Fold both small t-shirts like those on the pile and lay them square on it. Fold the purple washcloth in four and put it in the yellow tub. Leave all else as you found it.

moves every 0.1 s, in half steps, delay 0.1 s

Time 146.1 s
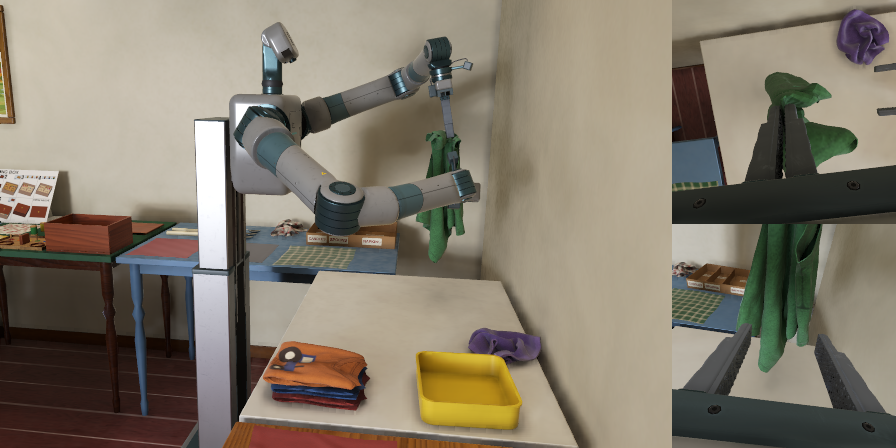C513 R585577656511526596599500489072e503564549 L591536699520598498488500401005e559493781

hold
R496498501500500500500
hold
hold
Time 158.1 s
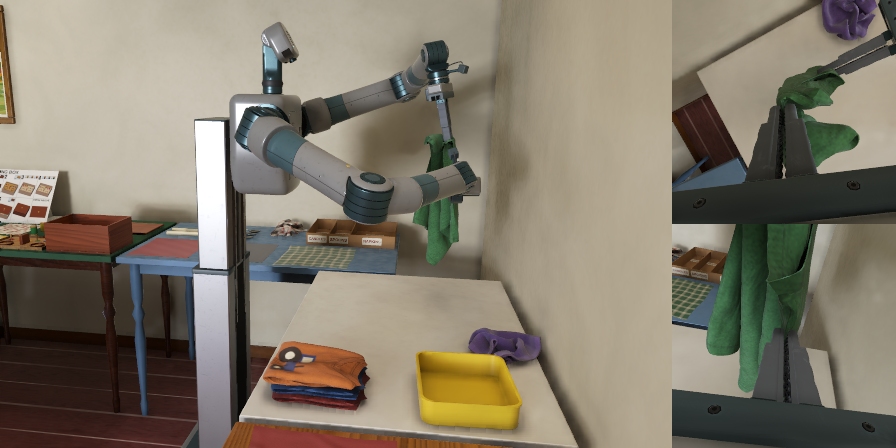C513 R591580678513537592599495488003e519560561 L589539698521598495455505411004e560496781

R481484454470500499500 L490508498504534499500
R481482454470500499500 L490508496504534499500
R481478454470502499500 L490506496504536499500
R481476454468502499500 L490508496505536497500
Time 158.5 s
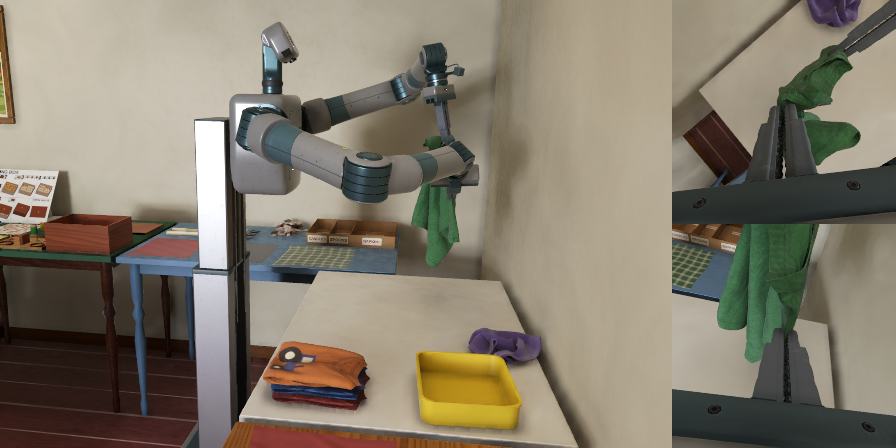C513 R589577670514553584599493488003e517548555 L588540697521598494438508422004e561498782

R481474454468502499500 L490508496505536497500
R483472457468502499500 L490508496507536497500
R482470459468504499500 L490508498507536497500
R482468461468504499500e502430498 L490508496507536497500e505512497
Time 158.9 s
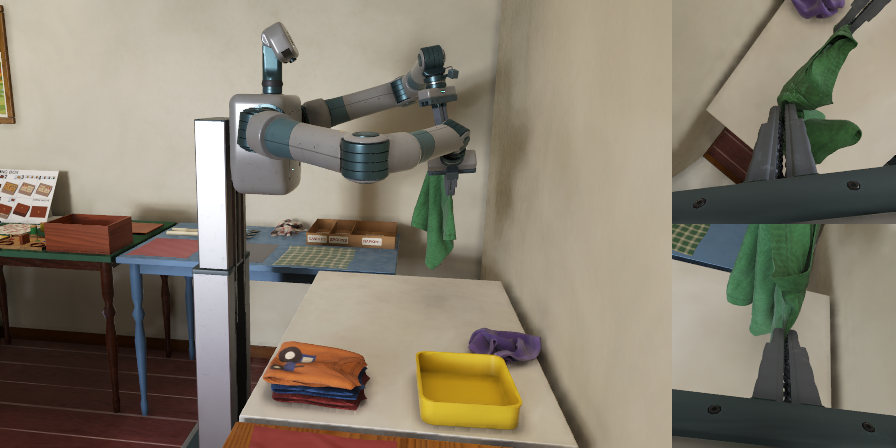C513 R586573662516567572599490488003e516537552 L587542696521598492423511437004e561500782

R482466463468504499500 L490508496505536497500e502508502
R481464467468504499500 L490508496504536499500
R483462469468504499500 L490508498504536499500
R484462471468504499500 L490508498505534497500
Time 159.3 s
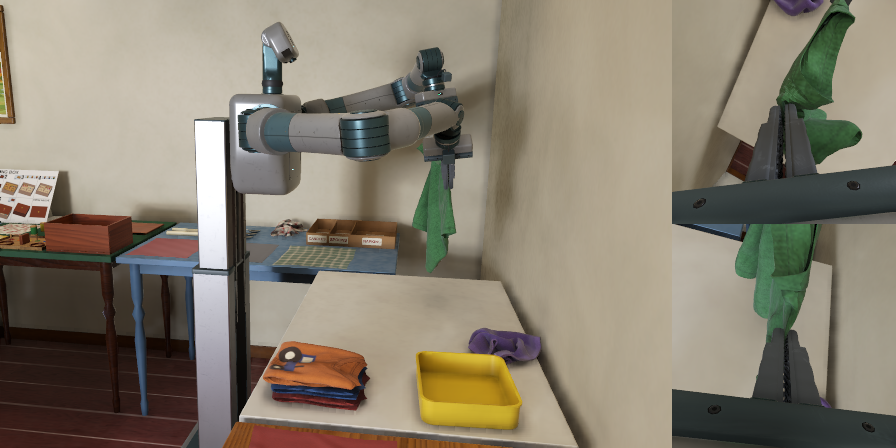C513 R583567655518579558598487488003e516525552 L586544695520598491411514456004e561501782

R484462473470504499500 L492508497505534497500
R486462475470504499500 L492508497505534497500
R485460479472504498500 L492506497505532497500
R487462482472504498500 L490506496505532497500
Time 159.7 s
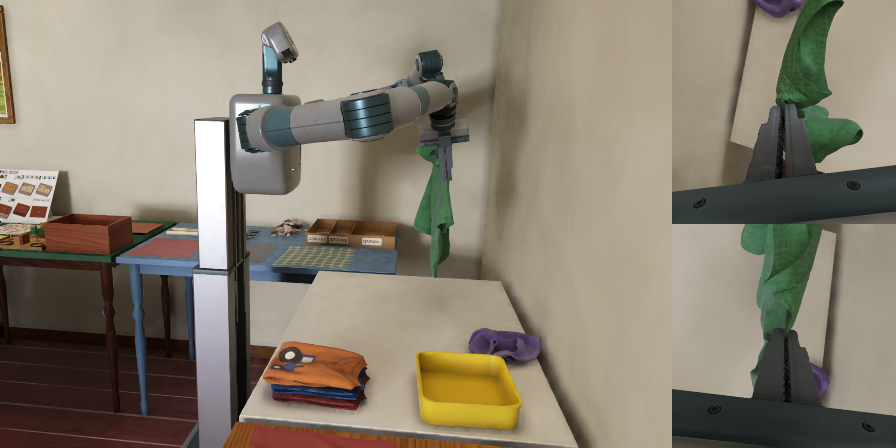C513 R581561650519588542598484488003e517515554 L585546694520597490405517475004e562503782

R486462484474504498500 L490504498505530497500
R486462488474504500500 L490506498503530496500
R488464488476504500500 L492506499503528496500
R487466490476504500500 L492506499503526496500
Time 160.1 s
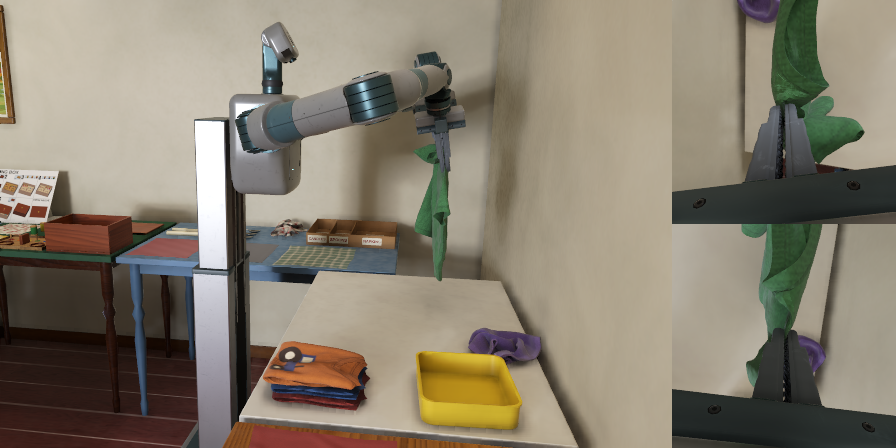C513 R579555647521594528598482488003e519506557 L584547693520597488402519493004e562504783

R489468492478504499500 L494506499505524497500
R489468494480504499500 L492504497505522497500
R490472496482504499500 L494504497502520498500
Re507474519 L494500499
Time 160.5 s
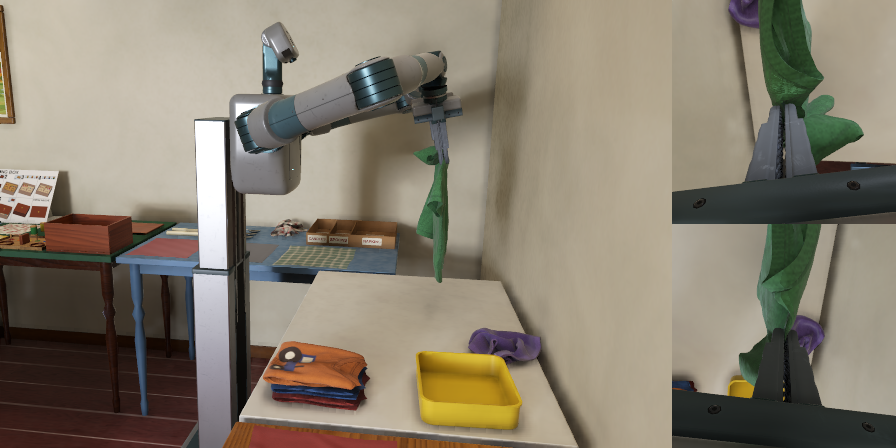C513 R577550646522596515597480488003e521498562 L583548693520597487403521508004e562506783

hold
hold
hold
hold
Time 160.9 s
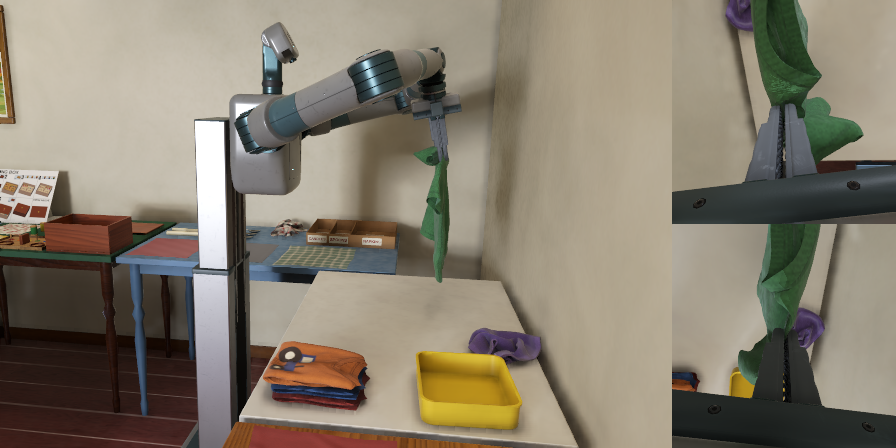C513 R577548645522597511597479488003e521495564 L583548693519597487403521512004e562506783

hold
hold
hold
hold
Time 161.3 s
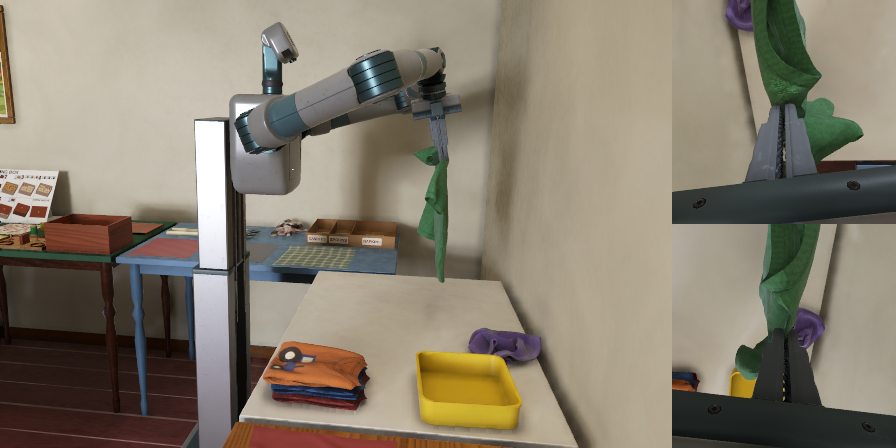C513 R577548645522597511597479488003e521495564 L583548693519597487403521512004e562506783

hold
hold
hold
hold
hold
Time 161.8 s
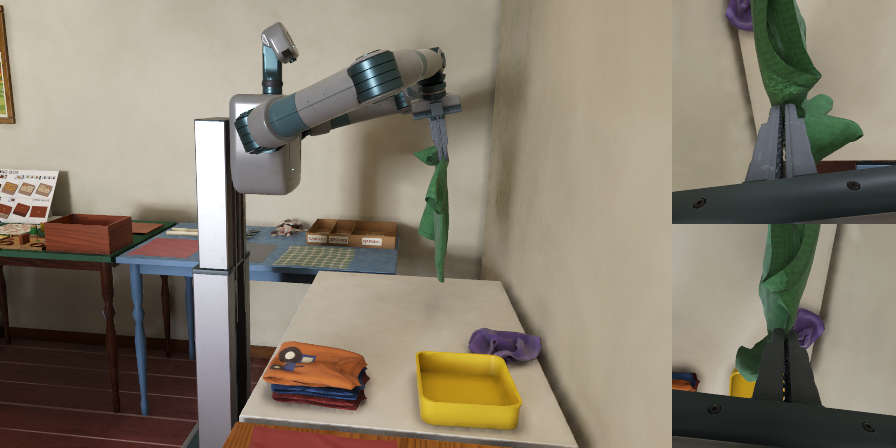C513 R577548645522597511597479488003e521495564 L583548693519597487403521511004e562506783

hold
hold
hold
hold
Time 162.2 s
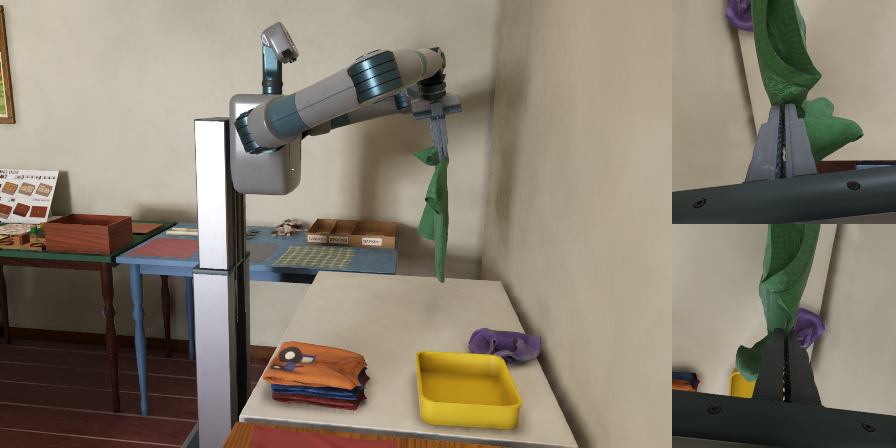C513 R577548645522597511597479488003e521495564 L583548693519597487403521511004e562506783

hold
hold
hold
hold
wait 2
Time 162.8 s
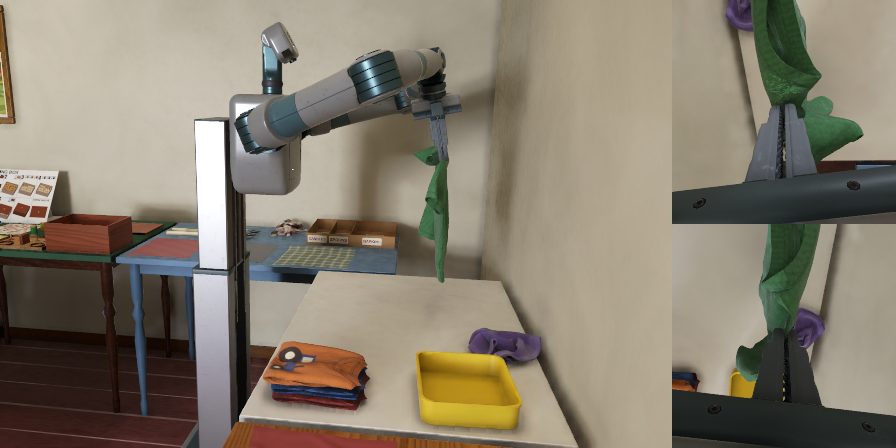C513 R577548645522597511597479488003e521495564 L583548693519597487403521511004e562506783

hold
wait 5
B496499500
B486497500
B472495501
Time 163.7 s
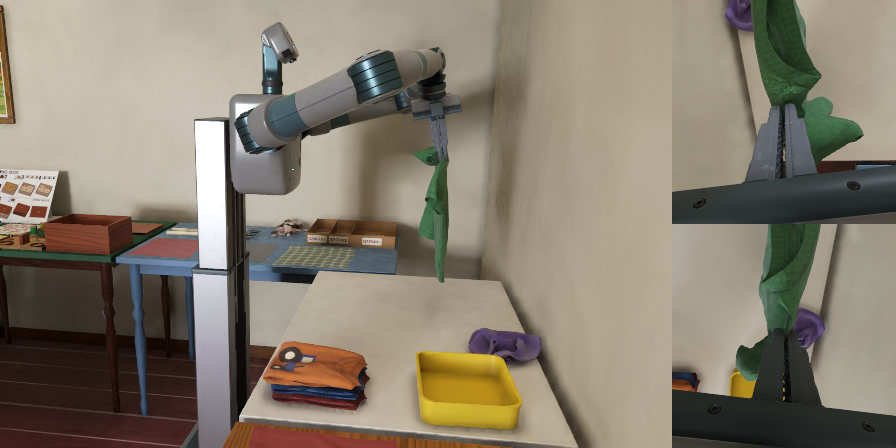C513 R577549645522597511597480488003e521495564 L582548693519597487403521511004e562506783

B459493501
B448490501
B440488501
L494498499502500498500 B436488502
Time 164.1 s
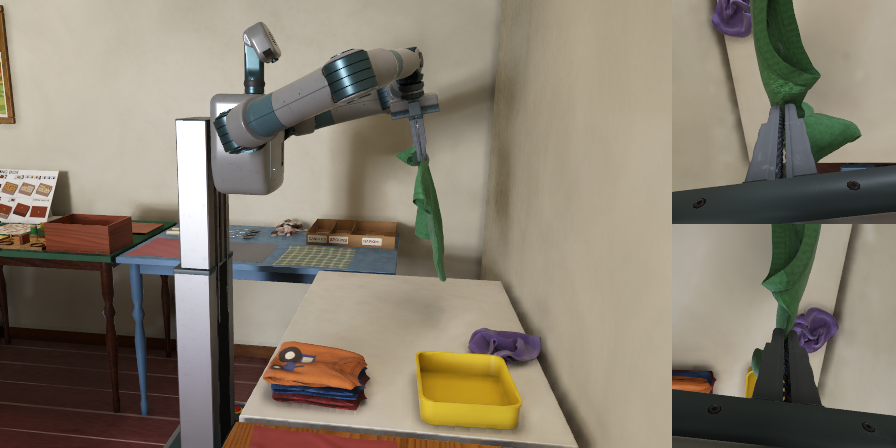C513 R558548645522597511597479489003e506494563 L564548692519597487403521511004e547506782

B436488502
R506502501500500500500 B439489502
B446490502
B456492501
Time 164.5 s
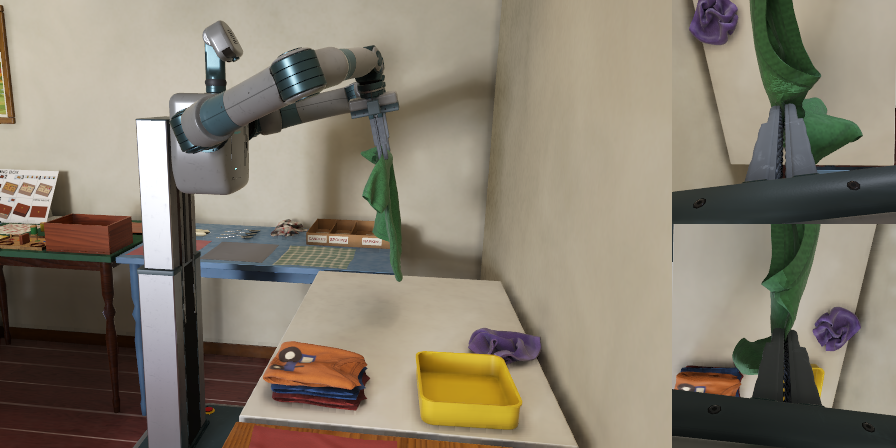C513 R532548643522597512597479489003e480495562 L537548691520597488403521511004e520506781

B468493501
B481496500
hold
hold
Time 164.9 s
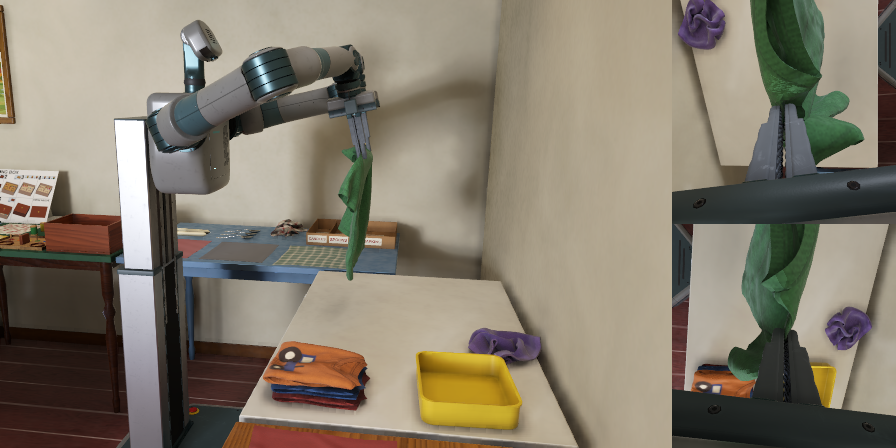C513 R520548643522597512597479489003e466495561 L525548690520597488403522511004e505506780

hold
hold
hold
hold
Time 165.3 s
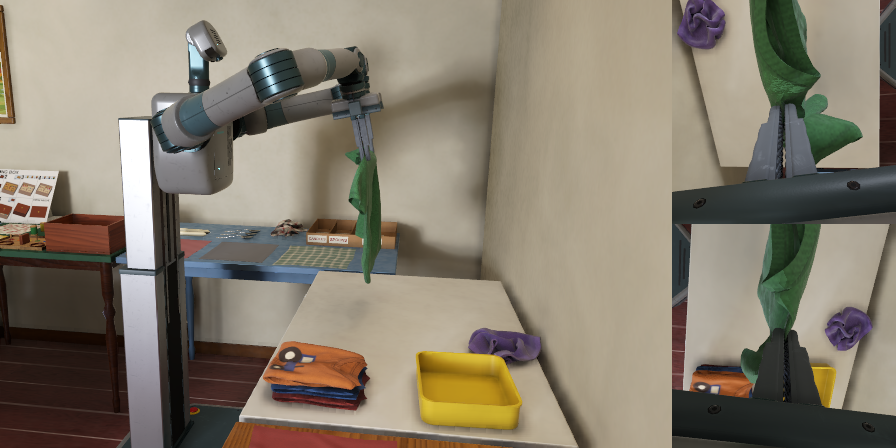C513 R522549643522597512597480489003e466495561 L527549690519597488403521511004e505506780

hold
L500498500
hold
hold
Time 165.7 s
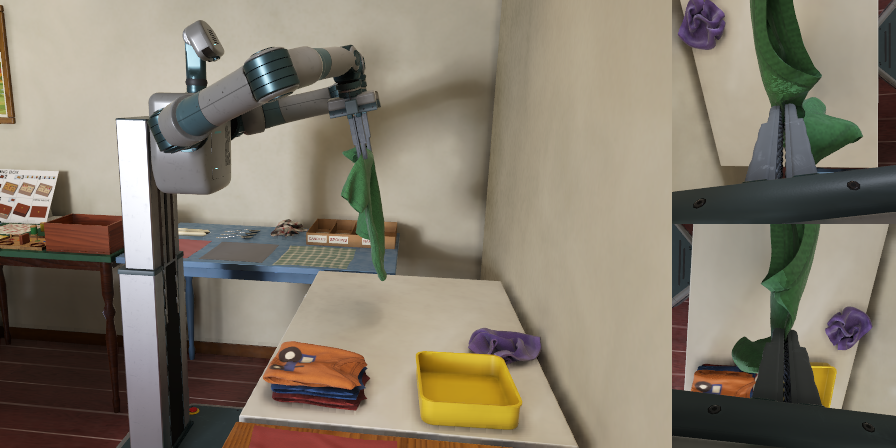C513 R520548643522597512597479489003e466495561 L526548690520597488403521511004e505506780

hold
hold
hold
hold
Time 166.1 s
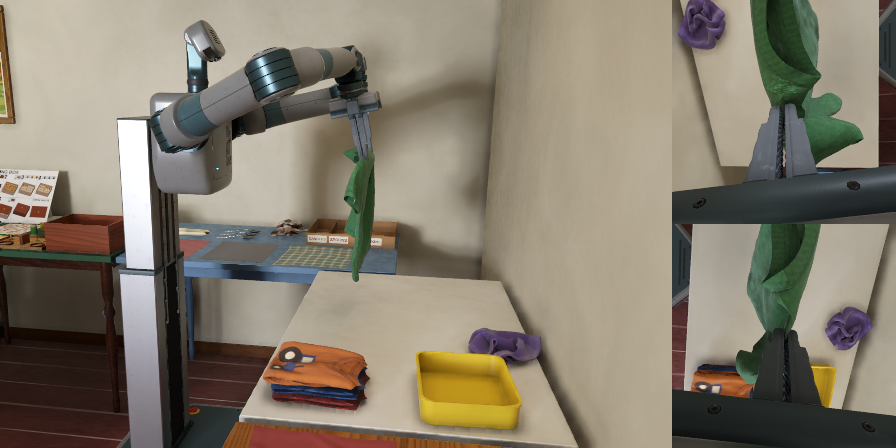C513 R521548643522597512597479489003e466495561 L526548690520597488403521511004e505506780

hold
hold
hold
hold
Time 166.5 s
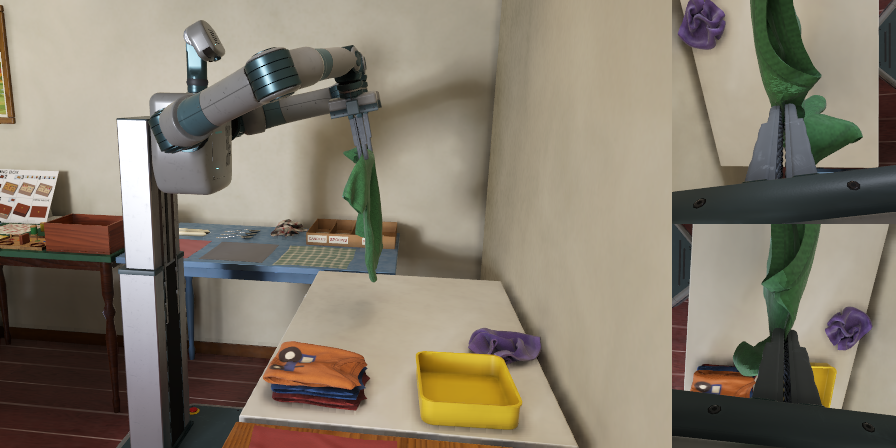C513 R521548643522597512597479489003e466495561 L526548690520597488403521511004e505506780

hold
hold
hold
hold
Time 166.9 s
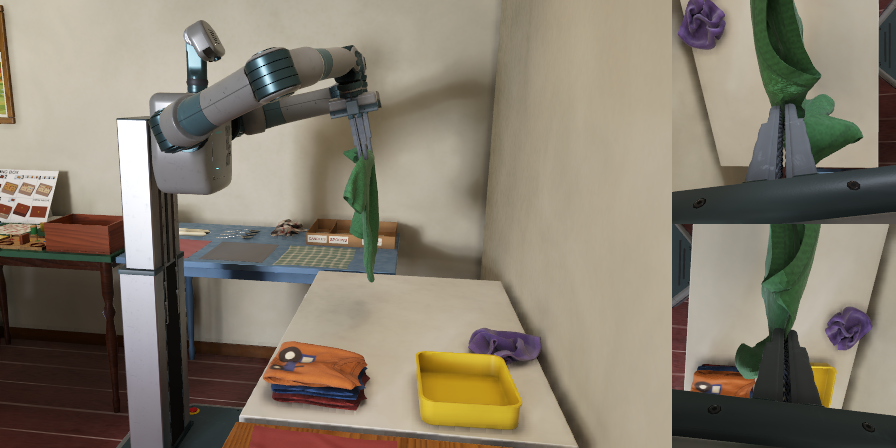C513 R521548643522597512597479489003e466495561 L526548690520597488403521511004e505506780

hold
hold
hold
hold
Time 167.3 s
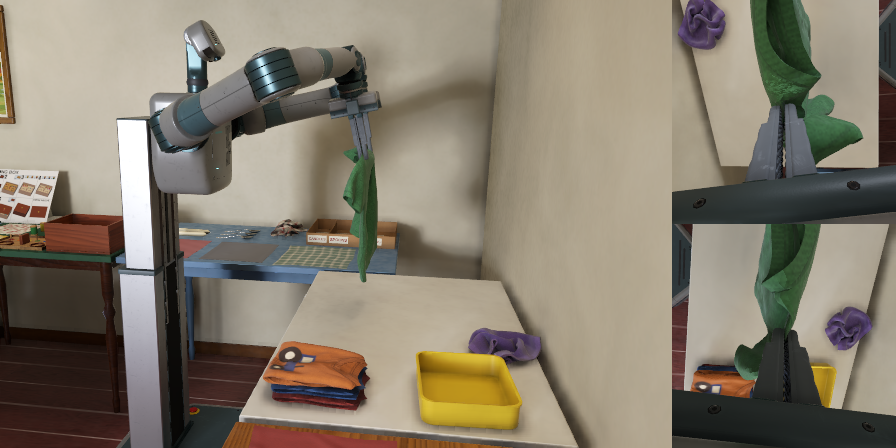C513 R521548643522597512597479489003e466495561 L526548690520597488403521511004e505506780

hold
hold
hold
hold
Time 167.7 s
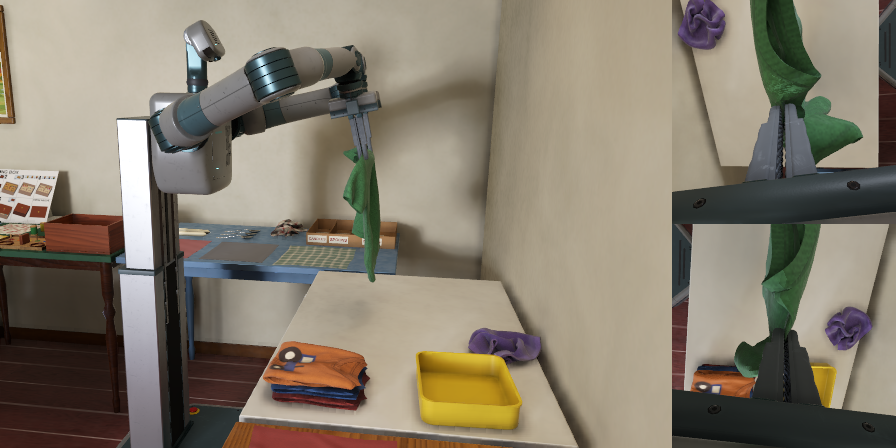C513 R521548643522597512597479489003e466495561 L526548690520597488403521511004e505506780

hold
hold
hold
hold
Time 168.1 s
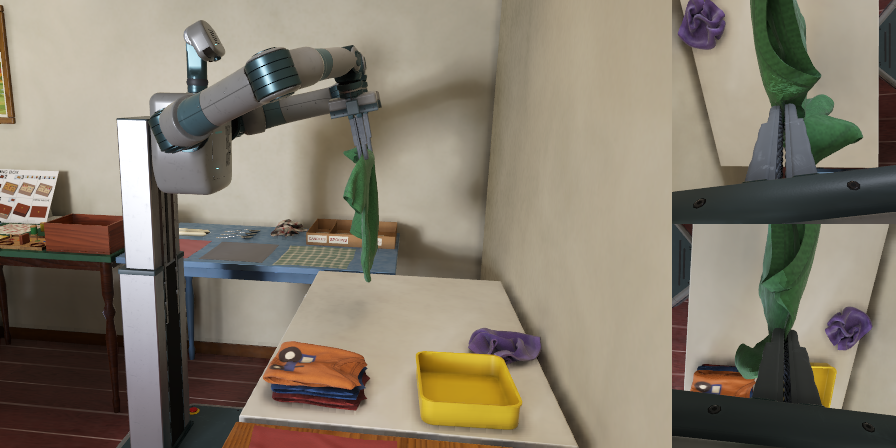C513 R521548643522597512597479489003e466495561 L526548690520597488403521511004e505506780

hold
hold
hold
hold
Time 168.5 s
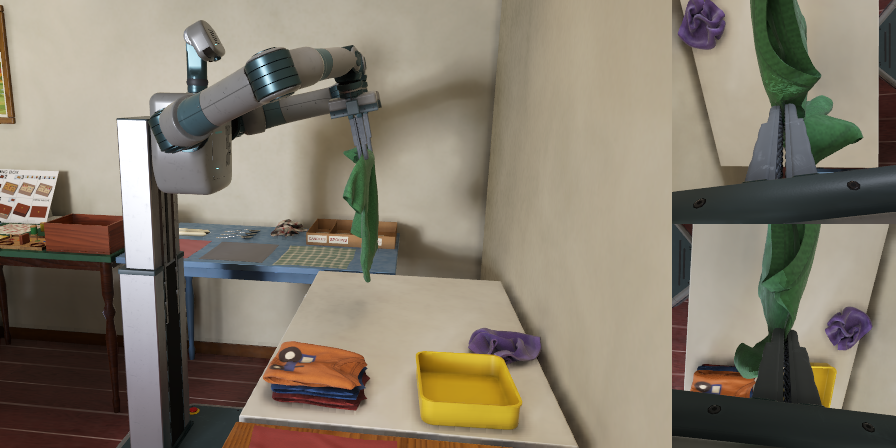C513 R521548643522597512597479489003e466495561 L526548690520597488403521511004e505506780

hold
hold
hold
hold
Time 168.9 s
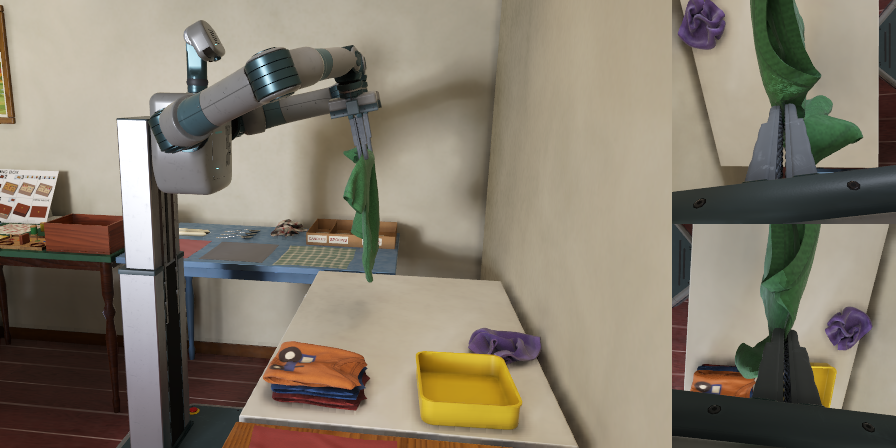C513 R521548643522597512597479489003e466495561 L526548690520597488403521511004e505506780

hold
hold
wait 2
R487500504500500502500 L487500504500500502500
R475504506501500504500 L475504506501500504500
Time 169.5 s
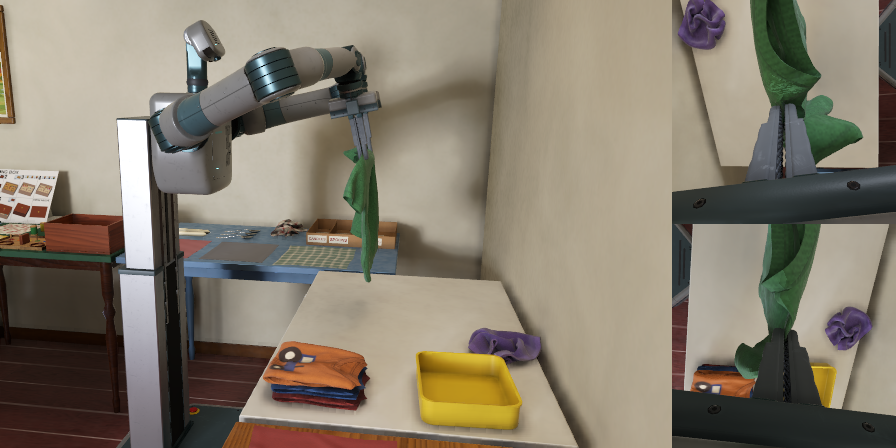C513 R521548643522597512597479489003e466495561 L526548690520597488403521511004e505506780

R458506510501500508500 L458506511501500508500
R446510512500500510500 L445508514502500511500
R433510516500500512500 L434510518502500514500
R422514520502500514500 L424514520501500516500
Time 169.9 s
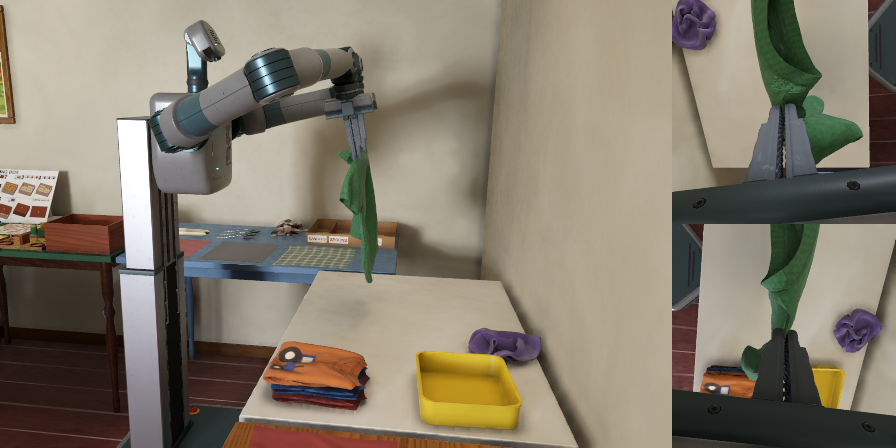C513 R516549644518598512598483489003e465495560 L521549692516598488402518511004e505507781

R414514521501500518500 L415516523501502518500
R407516522503500521500e500500500 L407518526503502519500
R401518523503500521500e498498500 L401518525503502521500
R397518524503500521500 L399518526503500521500
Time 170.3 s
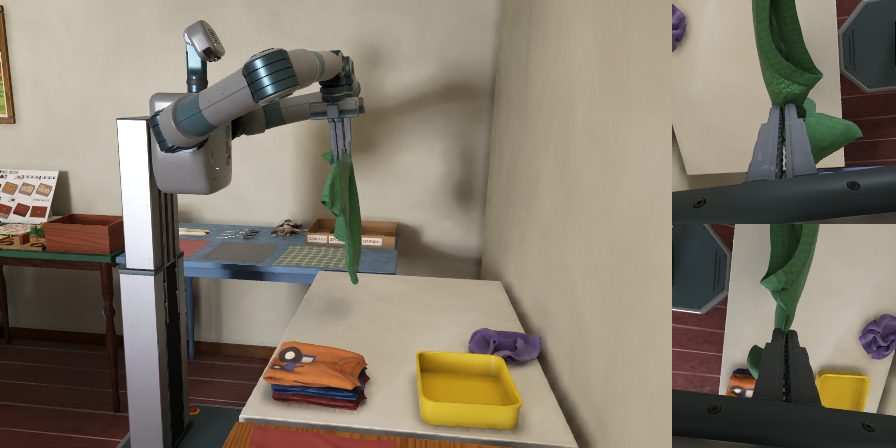C513 R502552647509599513599492489003e465495560 L507552695507599489401508511004e504508784

R395518524503500521500 L397518526502500523500
R395518524502500523500 L396518528502500523500
R397518524502500523500 L399518526502500523500e495512517
R401518523500500522500 L403518525503500521500
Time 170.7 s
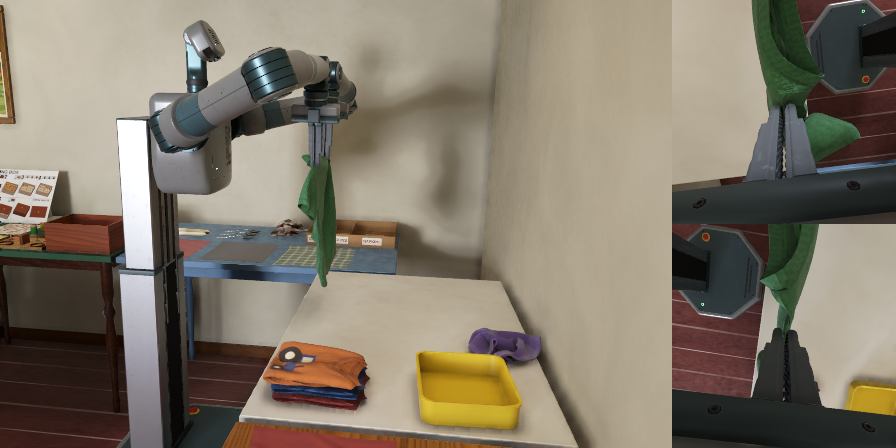C513 R484556651498599515599504489003e465495560 L490556700495599490401496511004e503510787

R407516522501500520500e509502507 L407516524503500521500
R412514520501500518500 L413514523503500519500
R422512518501500516500 L422512520501500516500
R433510516502500514500 L433510516502502514500
